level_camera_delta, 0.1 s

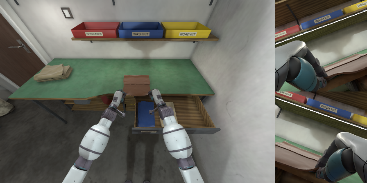R 113 640 535, -28 68 67, 0 -70 71, 0, tips 21 49 154, 30 65 156, 4 59 154. L -122 645 534, 27 62 74, 0 76 -65, 0, tips 21 -48 153, 31 -62 155, 6 -60 153. Base. Head 0 49. Camera 1464, 0 75 66, 100 0 0

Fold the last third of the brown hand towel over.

R500499500500500500501t504538483i498473487m503491494 L500499500t504468486i497524489m502508496 B500500500
